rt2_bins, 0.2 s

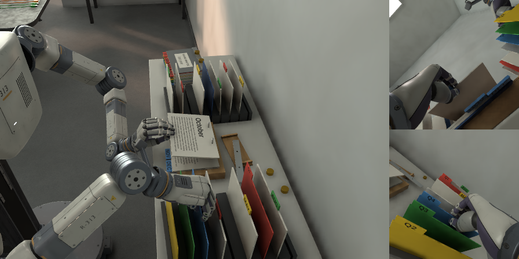R 640 -249 148, 22 4 -98, 95 21 22, 0, tips 15 41 124, 21 52 125, 4 53 125, -13 53 123, -28 51 110. L 542 64 102, 99 12 7, 5 22 -98, 0, tips 16 -41 123, 21 -54 125, 4 -52 125, -12 -50 122, -27 -50 108. Base. Camera 644 -739 818, -2 76 -65, 100 3 0

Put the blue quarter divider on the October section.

0 128 128 128 128 128 128 255 128 128 128 128 128 127 128 128 128 128 128 128 129 127 127 128 128 119 126 134 128 255 129 148 140 129 114 136 128 124 130 128 126 129 128 127 128 128 128 128
